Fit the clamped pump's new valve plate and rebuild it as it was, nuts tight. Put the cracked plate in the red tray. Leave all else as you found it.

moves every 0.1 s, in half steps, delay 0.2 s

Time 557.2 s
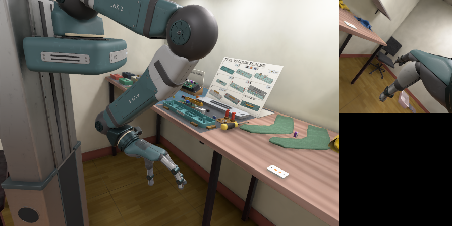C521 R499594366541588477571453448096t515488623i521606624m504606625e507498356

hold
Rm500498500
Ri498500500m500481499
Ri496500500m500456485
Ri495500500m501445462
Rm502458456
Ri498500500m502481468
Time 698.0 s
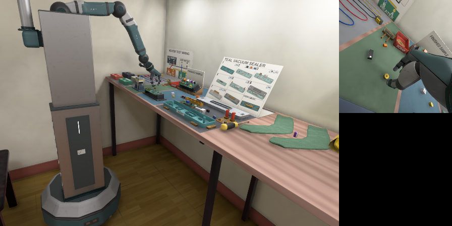C521 R475595660500600500588500547019t515523624i515570625m506544574e412467622

R496532508i500496500
R498528502t500504500i500496500
R500514500i500496500
Rt500504500i500496500
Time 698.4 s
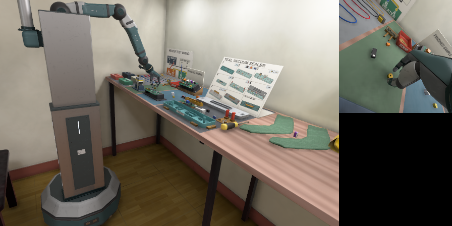C521 R474600662500600500588500548012t515528624i515566625m506544574e412472623

Rt500504500i500496500
R500500500i501496500
Rt500504500i501496500
Rt500501500i500499500
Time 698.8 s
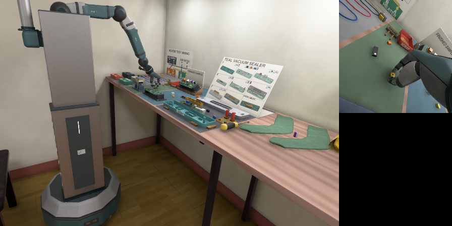C521 R474602662500600500588500548006t515532624i515562625m506544574e412473623

R500498500t500505498i500496498m500500499
R500494500t501507497i501493497m500500497
R500482500500500498500
R498470500502500496500t500507498i501493498m500500497
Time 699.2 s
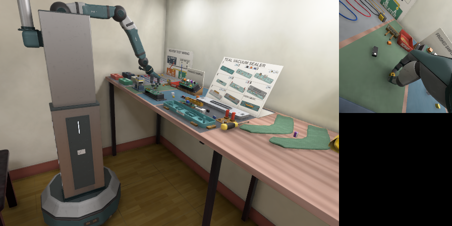C521 R474602661500600500588500548004t515533624i516561625m506544574e412472623

R498462500504500494500m500500497
R498454500505500490500m500500497
R496438498509500482500m500500497
R494422498513500477500
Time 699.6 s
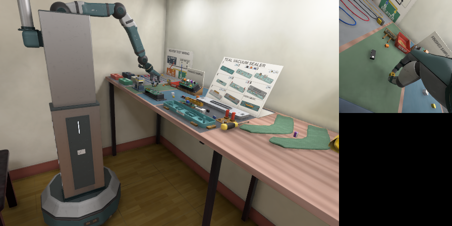C521 R474596662502600501588497548004t515533624i516560625m506544570e412467623

R492410496516500473500m500500497
R488410495514500473500
R473430488
R453454479500500500500t501507498m500500497
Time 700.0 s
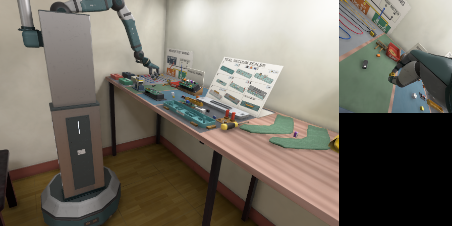C521 R474581661518598510586480547004t515533624i516560625m506544567e409455622

R432478468491498516500
R416496461487498525500
R416506463484498529500
R430508468487500525500
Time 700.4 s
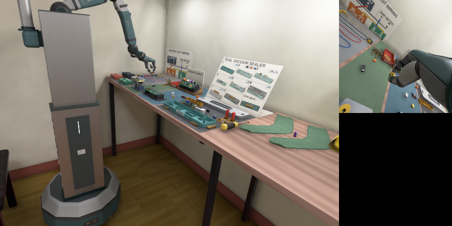C521 R463570656518598510585480548004t515533624i516560625m506544564e404440619

R449508477489500519500
R467508484493500514500
R480516491496500508500
R490520495
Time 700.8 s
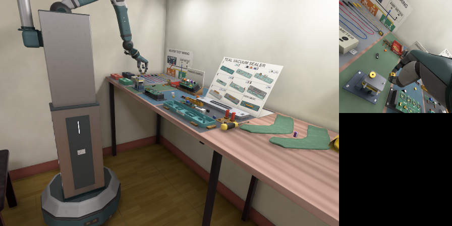C521 R450571650504600502587496549004t515534624i516560625m506544563e402436618

hold
R500504500
hold
hold
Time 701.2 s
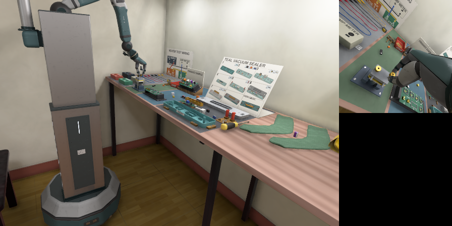C521 R447574648500600500587500549004t515534624i516560625m506544563e402437619

R498502500
R498504500
R496506498
R498504498
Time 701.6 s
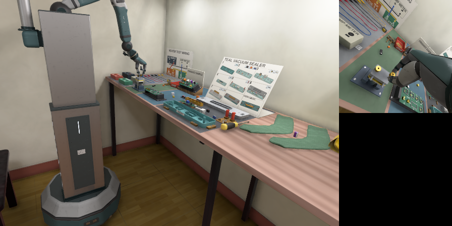C521 R447574648500600500587500549004t515534624i516560625m506544563e402437619

R500504500
R500506500
R500508500
R500508500
